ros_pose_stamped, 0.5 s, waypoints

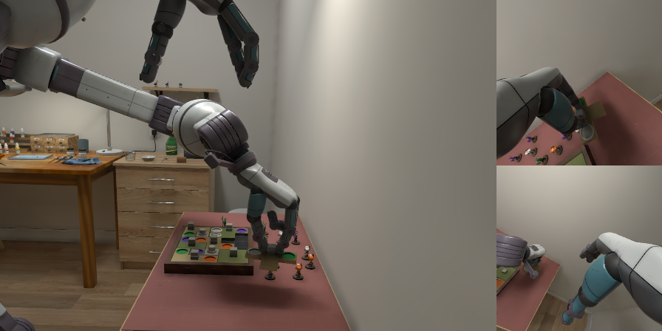R 653 -236 1213, 0 0 -100, 100 0 0, 119, tips 21 -14 152, 30 130 154, 6 130 155. L 792 -81 881, 0 0 -100, -99 15 0, 3, tips 21 -40 153, 24 -74 155, 9 -54 87. Base. Camera 726 -764 1181, 1 98 -19, 100 -1 3
right_pose: {position: {x: 0.6534, y: -0.2357, z: 1.2134}, orientation: {x: -0.707, y: -0.707, z: 0.000, w: 0.001}}
right_gripper: {position: 0.1190}
right_thumb: {thumb_x: 0.0213, thumb_y: -0.0136, thumb_z: 0.1519}
right_index: {index_x: 0.0300, index_y: 0.1296, index_z: 0.1536}
right_middle: {middle_x: 0.0057, middle_y: 0.1303, middle_z: 0.1545}
left_pose: {position: {x: 0.7916, y: -0.0806, z: 0.8813}, orientation: {x: 0.652, y: -0.758, z: -0.001, w: 0.000}}
left_gripper: {position: 0.0035}
left_thumb: {thumb_x: 0.0211, thumb_y: -0.0404, thumb_z: 0.1534}
left_index: {index_x: 0.0237, index_y: -0.0742, index_z: 0.1554}
left_middle: {middle_x: 0.0089, middle_y: -0.0544, middle_z: 0.0872}
base: {forward: 0.0000, left: 0.0000, turn_left: 0.000}

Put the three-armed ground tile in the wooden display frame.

right_pose: {position: {x: 0.6530, y: -0.2337, z: 1.2142}, orientation: {x: -0.707, y: -0.707, z: 0.001, w: 0.000}}
left_pose: {position: {x: 0.7634, y: 0.0012, z: 0.8961}, orientation: {x: 0.396, y: -0.918, z: 0.006, w: 0.011}}
left_gripper: {position: 0.0000}
left_thumb: {thumb_x: 0.0216, thumb_y: -0.0439, thumb_z: 0.1526}
left_index: {index_x: 0.0240, index_y: -0.0697, index_z: 0.1542}
left_middle: {middle_x: 0.0088, middle_y: -0.0543, middle_z: 0.0877}
base: {forward: 0.0002, left: 0.0002, turn_left: 0.000}
